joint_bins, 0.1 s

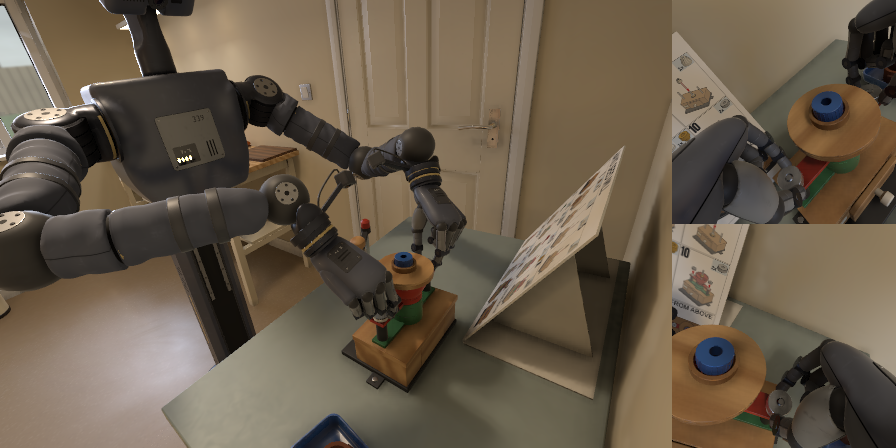R joints 73 21 -85 89 -139 65 -97, 617 18 138, 1 26 -97, 100 -4 0, 10, tips 11 30 124, 17 65 126, 7 45 63, -10 43 56, -22 42 51. L joints 41 34 -32 93 54 -72 17, 607 172 139, -8 -25 -97, -95 31 -1, 10, tips 20 -30 124, 17 -65 125, 6 -45 63, -10 -43 56, -22 -42 51. Torso joints 744. Camera 884 -278 483, -68 59 -43, 70 70 -13

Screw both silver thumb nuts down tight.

128 128 128 128 128 128 128 27 128 127 128 128 130 128 128 128 128 128 128 128 128 128 128 128 128 128 128 128 128 128 27 127 129 128 128 126 128 128 128 128 128 128 128 128 128 128 128
